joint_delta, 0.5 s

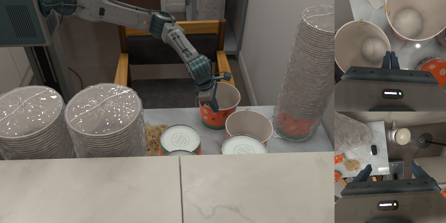R joints 114 -23 4 10 -116 25, 714 59 523, 0 0 -100, 0 -100 0, 110. L joints 10 74 72 52 -87 57, 455 835 142, 2 36 -93, 96 -26 -8, 3. Torso joints 672. Camera 1377 657 1028, -72 -1 -70, 1 100 -2

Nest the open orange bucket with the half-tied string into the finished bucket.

R509500483503509498500 L515527511523475492497
